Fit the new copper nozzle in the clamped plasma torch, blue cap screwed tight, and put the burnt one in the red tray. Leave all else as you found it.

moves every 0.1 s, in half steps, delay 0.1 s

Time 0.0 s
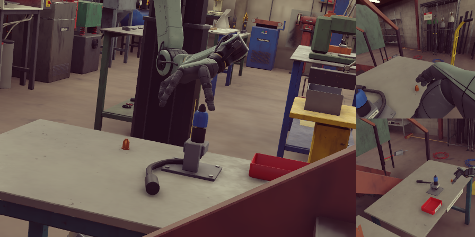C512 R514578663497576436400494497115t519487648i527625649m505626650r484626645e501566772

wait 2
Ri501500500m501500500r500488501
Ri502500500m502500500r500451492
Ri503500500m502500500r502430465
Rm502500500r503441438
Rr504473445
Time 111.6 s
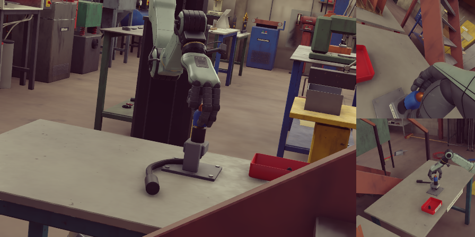C512 R522580621499600499538500407043t520525649i531587650m508587649r487548579e495562724

R500500498502422498500
R498500500502422498500
R498498500502432498500
R500500500502442498500
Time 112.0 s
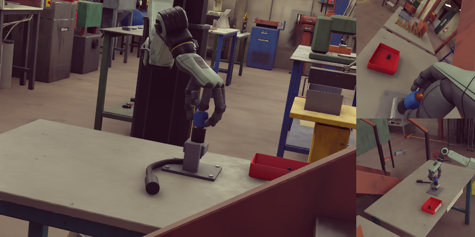C512 R522580621499600499583500444043t520525649i531587650m508587649r487548579e489552716

R500498500502446498500t500502500i500497500
R500498500500454500500t500505500i500494500m500496501
R500498500500462500500t500505500i500494500m500492501
R500500500500466500500t500505500i500493500m500495500
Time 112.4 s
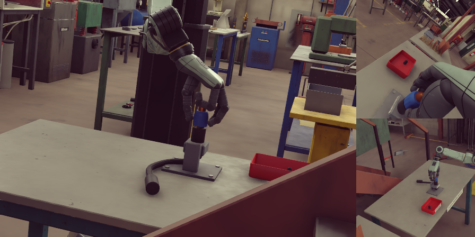C512 R522580621500600500598500479037t520528649i531583650m508585650r487548579e487538708

R498498500500472500500t499500500m500495500
R500498500500482500500t500507498i499496498m500497498
R500500500500500500500t501522494i498489496m500491496r500501497
R498500500500516500500t502525493i498488496m500490496r500500496
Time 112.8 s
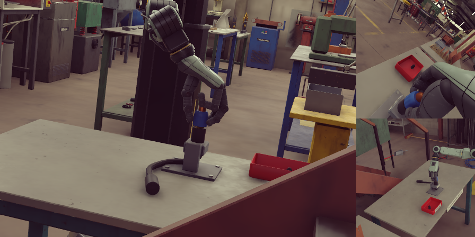C512 R522580621500600500600500496031t520529649i531580650m508579650r487548579e487523703

R498498500500528500500t502524493
R500498500500534500500t503526492i498487496m500489496r500500497
R500498500500536500500r500500497
R500498500500542500500r500500497
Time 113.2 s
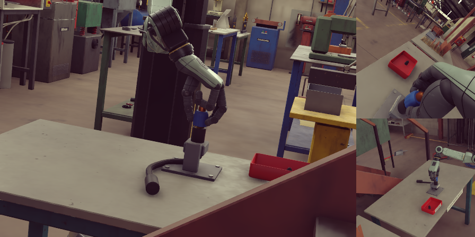C512 R522580621500600500597500475028t520532648i531579650m508579649r487549575e486536707

R500498500500552500500r500501497
R500498500500560500500t503527491i498485496m499488495r500501497
R502498500500568500500t503529491r500501497
R502498500500574500500t503527492r500501497
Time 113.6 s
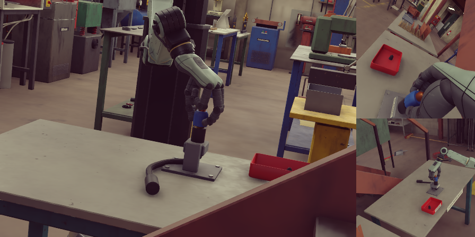C512 R522580621500600500578500438028t520532648i531580650m508579649r487549571e488551715

R502498500500578500500i498486496m500489496
R502498500500580502500t502525492i498487496m500490496r500501498
R502498500500580502500t502524493m500491497r500502499
R502498500500580502500t502522494i498488497
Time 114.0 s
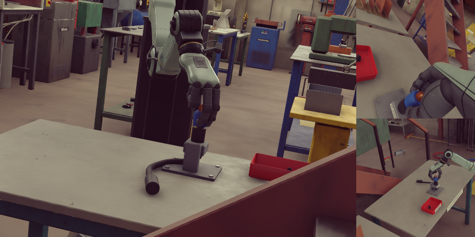C512 R522580621501600501530500405028t520532648i531579650m507579649r487551568e494561723

R500500500500580502500i498489497
R500500500500582502500t502521494m500491497
R500500500500582502500m500492497
R502500500500582502500t502520494
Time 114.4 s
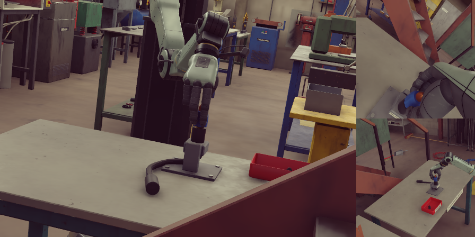C512 R522580621501600500469500405028t519531648i531579650m507579649r487552568e503561725

R502498500502578502500t503522494m500491497
R500498500502572502500
R500498500502568502500t503523493i498488496
R500498500502558502500
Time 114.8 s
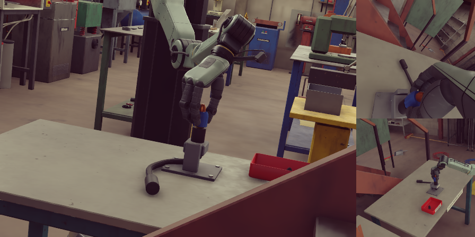C512 R522580621501600499422500437028t519531648i531579650m507579649r487552568e512552721

R500498498502546502500
R500498500502540502500t503525492i499487496m500490496
R500498500502536500500t502515496i499492498m500494498
R500498500500530500500t501502500i500499500m500499500
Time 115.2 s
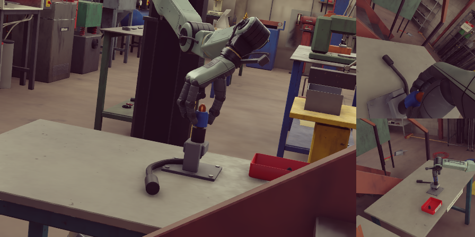C512 R522580621500600500405500468028t519531648i531579650m507579649r487552568e517537715

R500498500500526500500t501499500i499501500m500501500
R500498500502518500500t501500500
R500500502502508500500t501500500i500501500m500501500
Rt501500500i500501500
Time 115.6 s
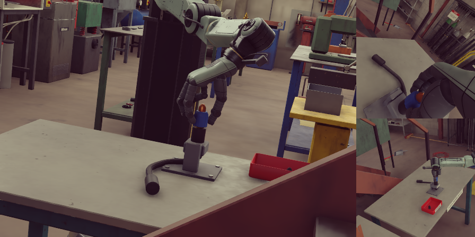C512 R522580621500600500401500484033t518529648i530581650m507581650r487552568e519521710

Rt501497500i500504500m500504500
Rt501495500i500506500m500507500r500498505
Rr500499506
R500500500500498500500t500498500m501503500r500499506
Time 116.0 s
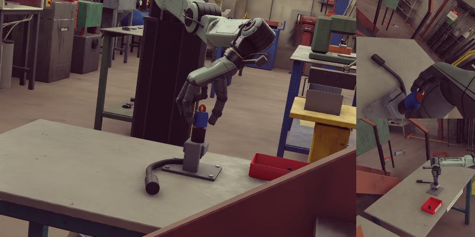C512 R522580621500600500401500484041t519525648i531586650m507586650r487551570e519521710

R500498498500490500500r500499506
R500500500500482500500t500501500r500498505
R500502502500478500500r500498505
R500502502500470500500
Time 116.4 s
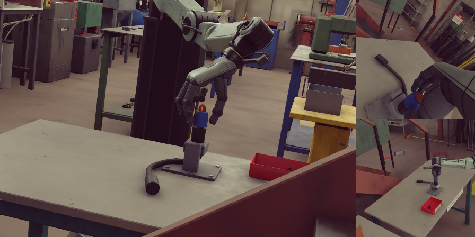C512 R522580621500600500403500475044t519525648i531587650m508588650r487549578e518528712

R500500500500462500500
R498500500500460500500
R498500500500454500500
R500500500500444500500
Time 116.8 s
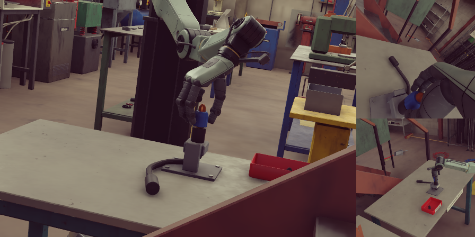C512 R522580621500600500414500449043t519525648i531587650m508588650r487548580e516542717

R500500500500438500500
R498500500500430500500
R498502500500424500500
R500502500500420500500
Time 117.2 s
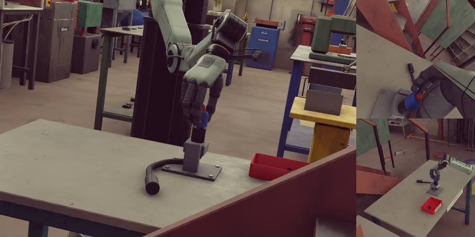C512 R522580621499600500450500414043t519525648i531587650m508588650r487548580e509556723

R498500500500420498500
R498500500500420498500
R500500500500420498500
R500500500502422498500
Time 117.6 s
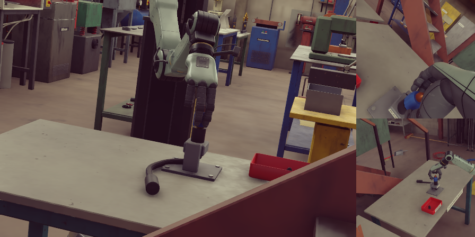C512 R522580621499600500509500400043t519525648i531587650m508588650r487548580e500562725

R498500500502422498500
R498500500502420498500
R500500500502422498500
R500500500502424498500
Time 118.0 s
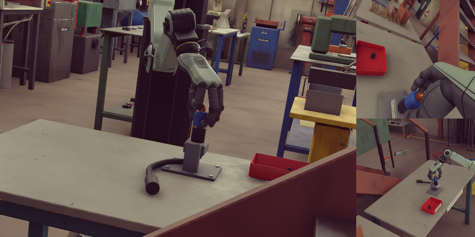C512 R522580621499600500564500423043t519525648i531587650m508588650r487548580e491558721

R500500500502432498500
R500498500502440498500
R500498500502446498500t500501500i500499500m500499500
R500498500500454498500t500504500i500495500m500495500
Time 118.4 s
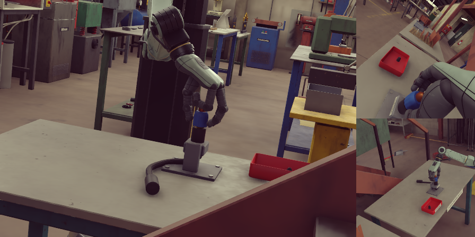C512 R522580621500600500593500463043t519525648i531587650m508588650r487548580e487546712

R498500500500462500500
R498500500500466500500t500504500i500495500m500495500
R500498500500474500500t500503500i500495500m500495500
R500498500500482500500t500499500i500495500m500495500
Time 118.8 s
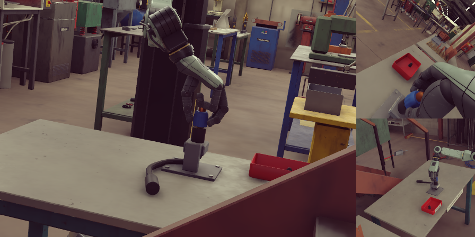C512 R522580621500600500600500491034t520529649i531582650m508582650r487548580e486530705

R500498500500500500500i500498500m499500500
R500500500500516500500t501514497i499494498m499495498r500500498
R498502500500528500500t502530492i498487496m499488495r500500496
R498500500500536500500t504540486i497482494m499482493
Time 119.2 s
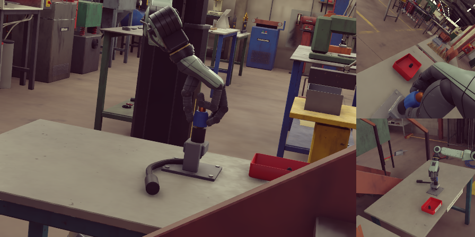C512 R522580621500600500599500488030t519530648i531579650m508579649r487548579e486528705

R500500500500538500500t504537486i497481494r500500496
R502500500500540500500t505538485i497479493m500481492r500500497
R502500500500550500500r500500497
R502500500500560500500r500501497
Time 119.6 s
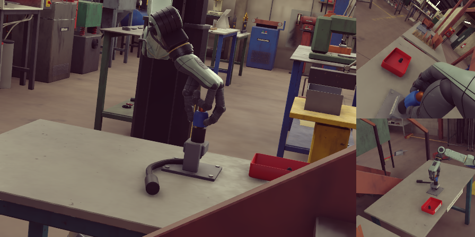C512 R522580621500600500591500458027t519532648i531579650m507578649r487548574e487544711

R502500500500566500500
R502500500500572500500r500501497
R502500500500576502500
R502500500500578502500r500501497
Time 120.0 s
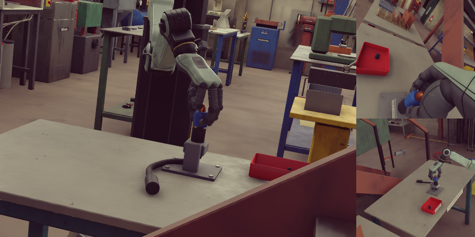C512 R522580621501600500558500418027t519532648i531579650m508578649r487550570e490557720

R502500500500578502500
R502500500500578502500
R500500500500578502500r500502499
R500500500500578502500
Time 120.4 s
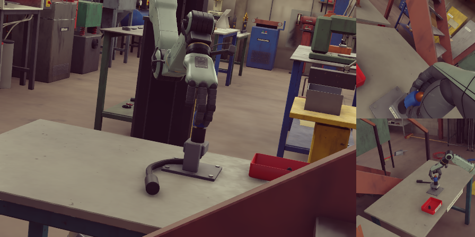C512 R522580621501600500502500400027t519532648i531579650m508579649r487550568e498562725

R502500498500576502500
R500500498500572502500
R500500500500564502500
R498500500500554502500t510538485
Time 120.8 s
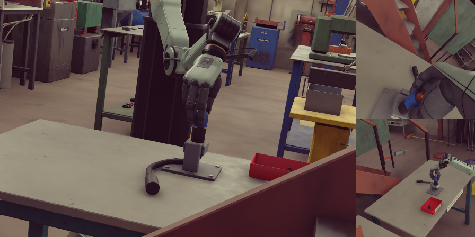C512 R523580621501600500449500414027t515532648i531577649m508579649r487552567e507559724

R498500502502546502500
R498498502502536500500t514538486i497482494
R496498502500528500500
R496498504500516500500t517538485m498479491
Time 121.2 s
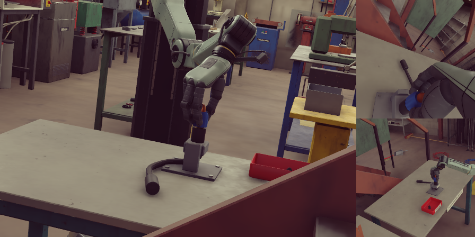C512 R523580621500600500426500433026t511533647i532575649m509580649r487552567e512551721

Rt519539485
R496498504502504500500
Rt521539485m498478491
Rt517531490i496487495m498482493
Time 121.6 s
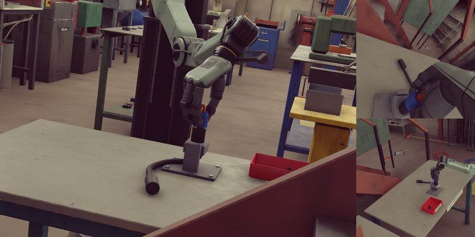C512 R523580621500600499423500436025t510533647i533575649m509580650r487552567e513550720

Rt507512498i498495499m499493498
R496498504502506500500t500499500i500501500m501500500
Rm501501500
R496500504502506500500i500501500
Rt501500500m499500500
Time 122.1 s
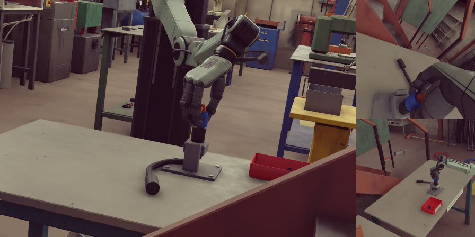C512 R523580621500600500422500437030t509531648i533577650m509582650r487552567e513549720

R500498502500504500500t500498500i499501500m500502500
R500494502496504500500t503494500i499506500m500506500r500499503
R500488502494504498500t507491501i499511500m500509500r500498506
R498478504486506495500t507491501i498513500m499511500r500499506
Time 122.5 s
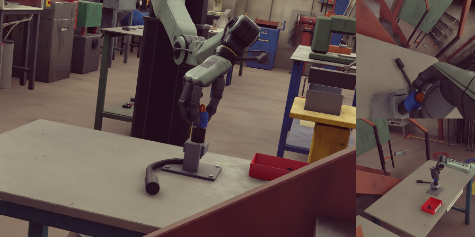C512 R522579621500600499420499440035t511528648i533580650m509584650r487552568e514549720

R498468504479510493500t505491501i499512500m499511500r500499506
R498460506476512494500t503494500i499507500m500506500r500499506
R500456506471512492500t502497500m500502500r500498505
R499458508469514490500m500499500
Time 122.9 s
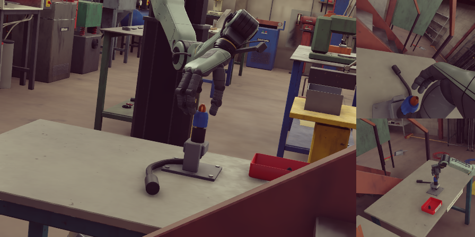C512 R522573621504599484416495446059t518517649i531595650m508597650r487550576e513554723

R497462510469514488500
R495468516469514488500r500500501
R494474524471514488500
R494478532471512486500
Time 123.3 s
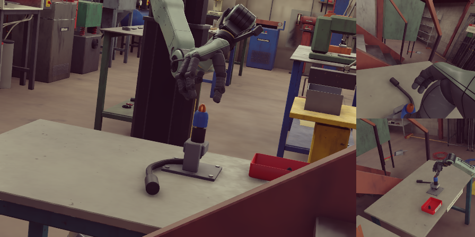C512 R522564623509592461410490457060t519516649i531596650m508596650r487548579e513561729

R492482537471512486500
R491484539471512486500
R490484537471512486500
R492488535475510486500
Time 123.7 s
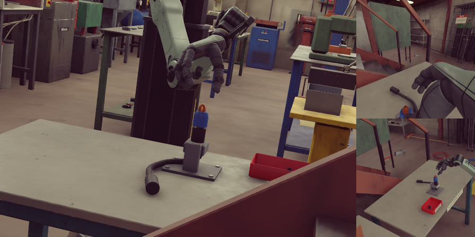C512 R520559630514579440406492468060t519516649i531596650m508596650r487549580e511571738

R494490528477508486500
R495492520483506489500
R497494514490504495500
R499498508
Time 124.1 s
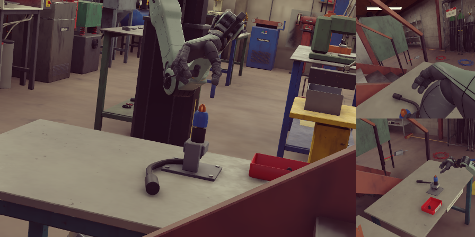C512 R519556636517566427403497475060t519516649i531596650m508596650r487549580e509578746

hold
hold
hold
hold
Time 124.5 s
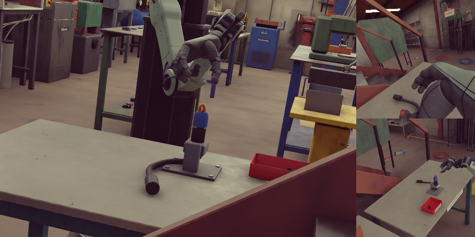C512 R519555636517564425403497476060t519516649i531596650m508596650r487549580e509579747

hold
hold
hold
hold
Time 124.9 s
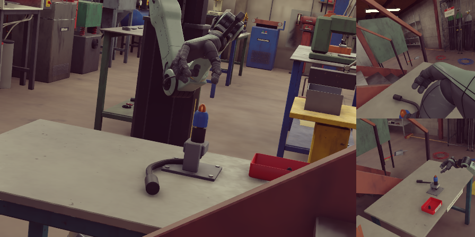C512 R519555636517564425403497476060t519516649i531596650m508596650r487549580e509579747

hold
hold
hold
hold
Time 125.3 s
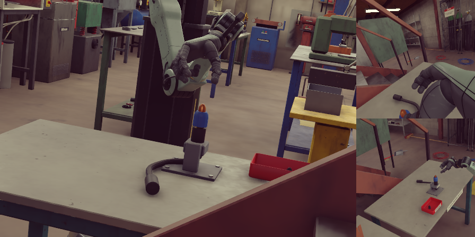C512 R519555636517564425403497476060t519516649i531596650m508596650r487549580e509579747

done
